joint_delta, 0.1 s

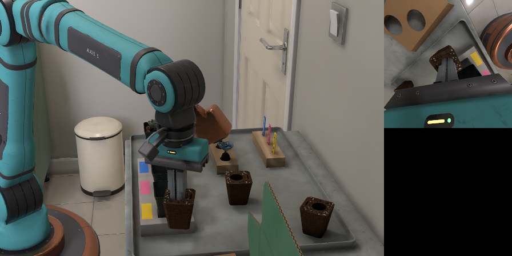R joints 53 13 86 0 81 -115, 495 -586 124, 0 0 -100, -88 48 0, 2. Camera 395 -1440 651, 14 90 -41, 99 -15 -1

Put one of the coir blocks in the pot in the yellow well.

R488475488500537477506
